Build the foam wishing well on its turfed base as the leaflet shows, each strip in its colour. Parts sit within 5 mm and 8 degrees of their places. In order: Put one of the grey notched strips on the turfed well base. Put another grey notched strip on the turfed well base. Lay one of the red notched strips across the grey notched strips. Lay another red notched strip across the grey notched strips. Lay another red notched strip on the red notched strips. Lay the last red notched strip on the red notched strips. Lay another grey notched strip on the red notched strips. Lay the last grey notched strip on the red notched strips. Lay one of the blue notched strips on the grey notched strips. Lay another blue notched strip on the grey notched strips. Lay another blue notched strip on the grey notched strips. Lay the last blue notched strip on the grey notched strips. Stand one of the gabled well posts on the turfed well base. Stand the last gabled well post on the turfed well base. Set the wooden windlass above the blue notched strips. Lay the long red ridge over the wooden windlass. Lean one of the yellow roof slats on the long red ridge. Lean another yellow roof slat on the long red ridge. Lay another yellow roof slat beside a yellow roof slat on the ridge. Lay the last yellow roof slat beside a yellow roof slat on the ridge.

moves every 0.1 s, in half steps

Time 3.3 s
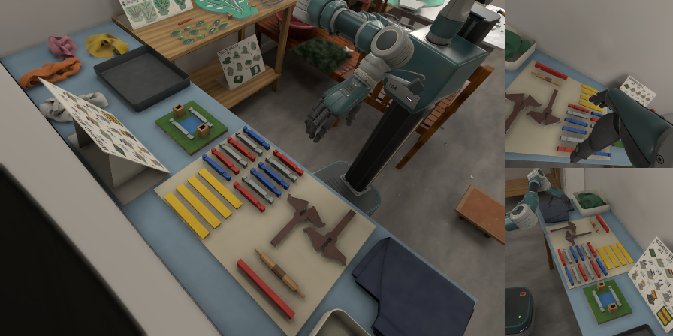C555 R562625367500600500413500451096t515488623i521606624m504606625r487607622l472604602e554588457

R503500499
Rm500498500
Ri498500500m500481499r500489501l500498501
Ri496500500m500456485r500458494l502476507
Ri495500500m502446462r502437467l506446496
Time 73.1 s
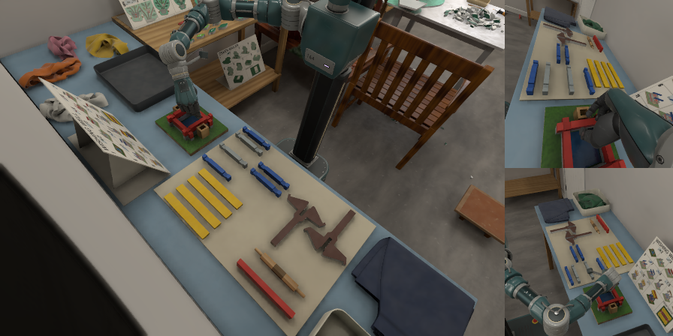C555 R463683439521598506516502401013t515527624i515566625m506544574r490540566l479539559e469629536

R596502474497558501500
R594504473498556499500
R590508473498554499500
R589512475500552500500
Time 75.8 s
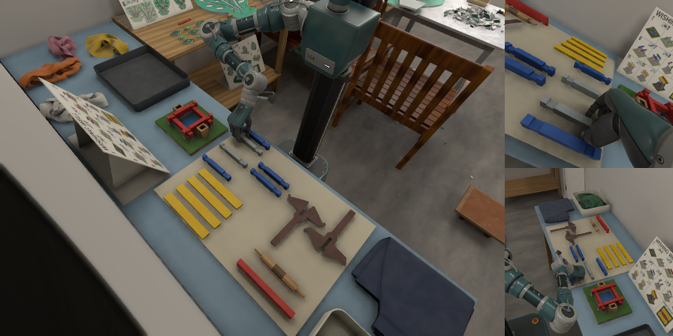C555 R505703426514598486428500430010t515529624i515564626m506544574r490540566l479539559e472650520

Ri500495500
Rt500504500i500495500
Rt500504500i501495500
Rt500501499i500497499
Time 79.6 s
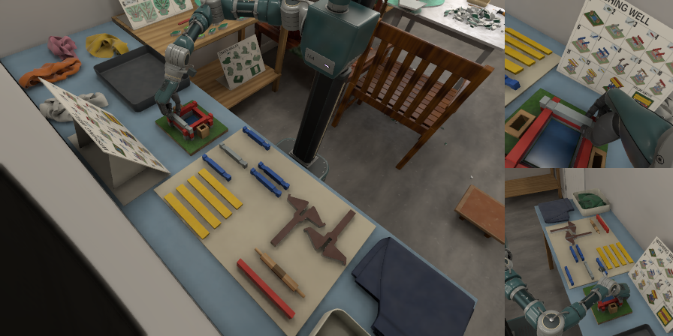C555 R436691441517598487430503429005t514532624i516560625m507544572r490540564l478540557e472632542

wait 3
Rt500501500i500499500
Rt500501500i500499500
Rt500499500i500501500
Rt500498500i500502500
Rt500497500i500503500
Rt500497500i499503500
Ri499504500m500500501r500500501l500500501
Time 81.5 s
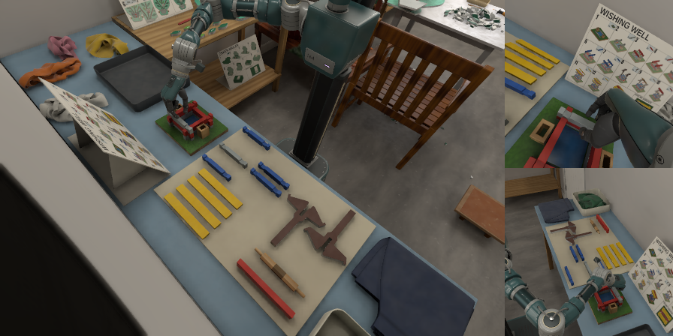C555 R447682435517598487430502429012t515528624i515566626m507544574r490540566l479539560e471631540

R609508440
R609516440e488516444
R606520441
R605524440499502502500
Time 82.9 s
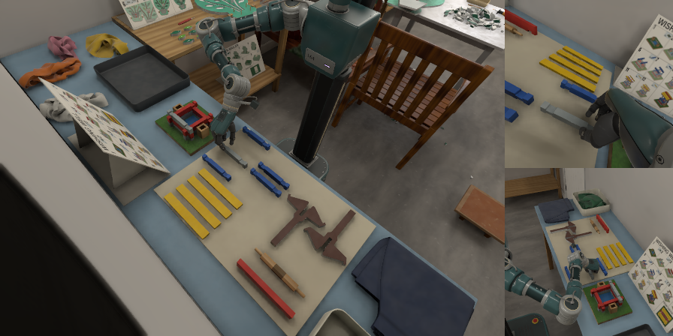C555 R489697410515598486429500429012t515528624i515566626m507544574r490540566l479539560e470645513

R502506501
R502514501499498502500
R504522500
R503524499
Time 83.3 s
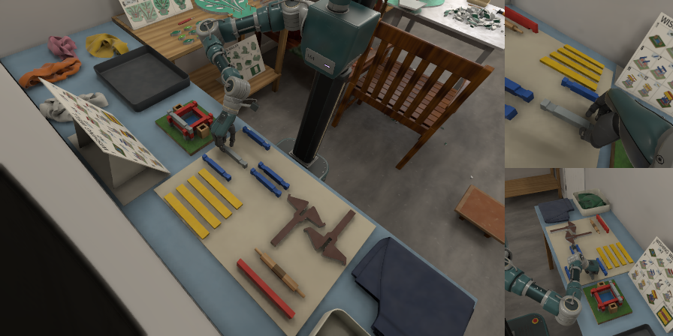C555 R490700410515598485430500429012t515528624i515566626m507544574r490540566l479539560e470646513

R503522499
R502514501
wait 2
R503500499
hold
Rt500502500i500497500
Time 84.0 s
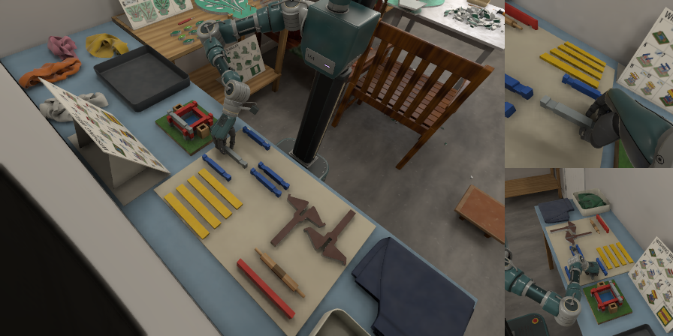C555 R489703410514598485430500429012t515528624i515566626m507544574r490540566l479539560e471648513

Rt500504500i500495500
Rt500504500i501495500
Rt500504500i501494500
Rt500504500i501494500
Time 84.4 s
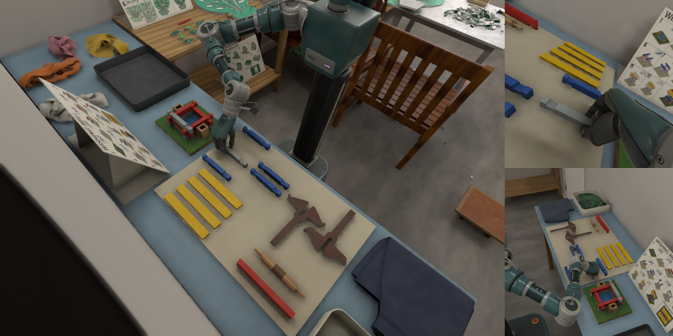C555 R489703410514598485430500429006t515531624i516560626m507544574r490540566l479539560e471648513

Rt500501500i500498499
R502496501m500500499r500500499l500500499
R501478503m500500498r500500498l500500498
R496454509t500502499
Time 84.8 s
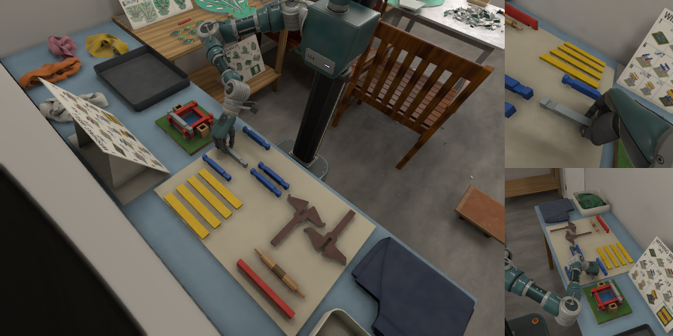C555 R489701410515598485430500429006t515531625i516560625m507544573r490540565l479539559e471647513

R479438532t500503499i500498500m500500498
R460434559e490448570
R444436578500502500500
R437442588
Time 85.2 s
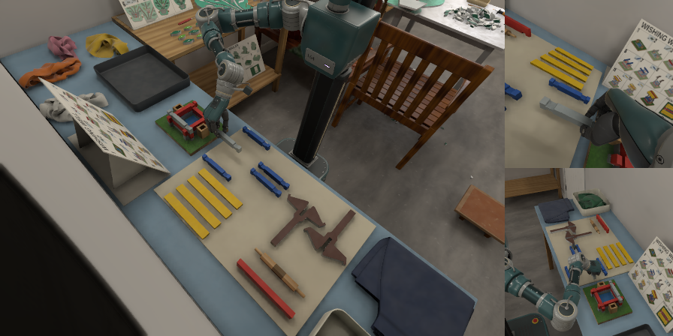C555 R481688421514598485429499429006t515532624i516560626m507544571r490540564l479539558e469638526

R435450593
R432456594498500499500
R431466596
R430474595
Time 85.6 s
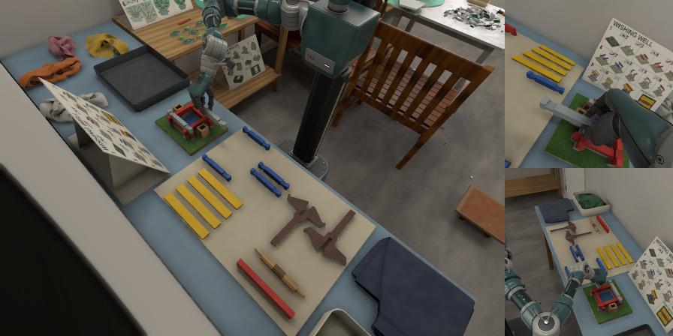C555 R467679441515598484429499430006t515532624i516560626m507544571r490540564l479539558e474629550

R431488592
R440506582500502500500
R461524555
R484532526
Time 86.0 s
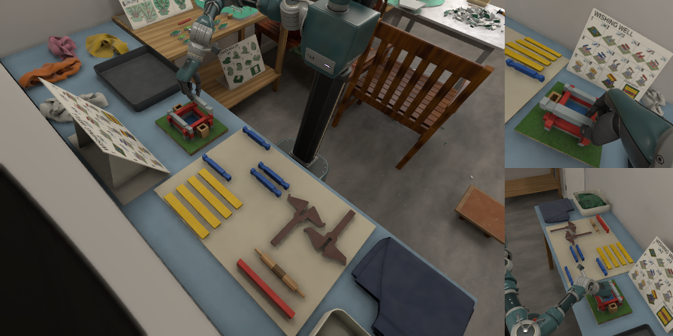C555 R454679458515597484428499430006t515532624i516560626m507544571r490540564l479539558e482624564

R497524507
hold
hold
R504500500
R503500499
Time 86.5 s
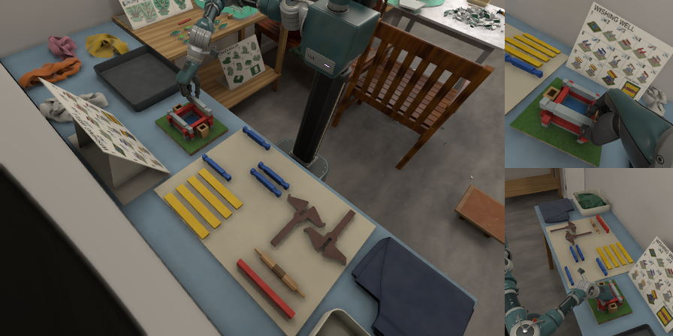C555 R453683459515598484428499430006t515532624i516560626m507544571r490540564l479539558e482624564

hold
hold
hold
R503504497501500498500
R502510496
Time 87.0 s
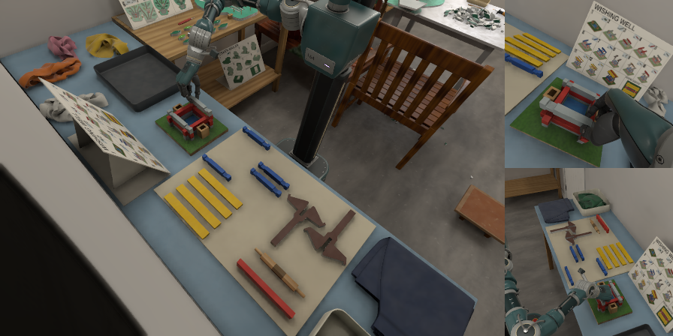C555 R453683458516597484428500430006t515532624i516560626m507544571r490540564l479539558e482624564

R502518496
R503522499
R503522499
R503516499
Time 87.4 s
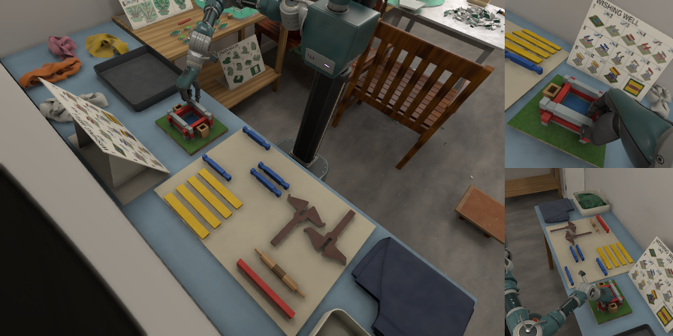C555 R453688458516597484429500430006t515532624i516560626m507544571r490540564l479539558e481626563

R503514499
R503512499
R503510499
R504508502
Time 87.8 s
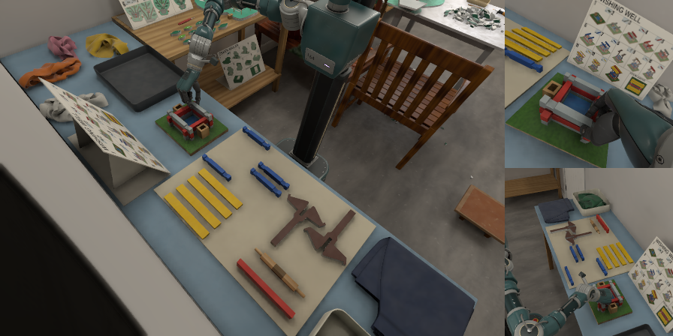C555 R453690458516597484429500430006t515532624i516560626m507544571r490540564l479539558e481626562

R504504502
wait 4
Rt500501500
Rt500499500i500499500
Ri500501500
Rt500498500i500502500
Rt500498500i500503500
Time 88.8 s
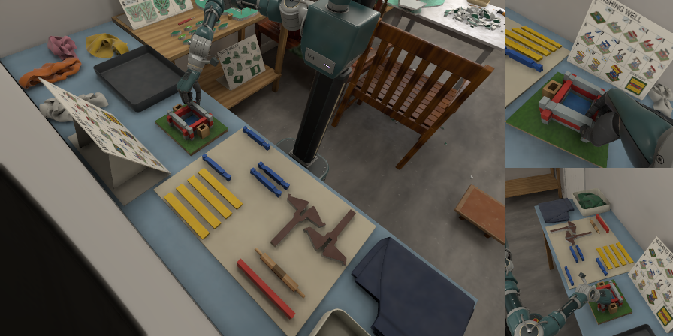C555 R453691458516597484428500430008t515530624i516561626m507544571r490540564l479539558e481626562

Rt500497500i499504500
Ri499505500m500500501r500500501l500500501
Rt500499500m500500502
Rr500500502l500500501
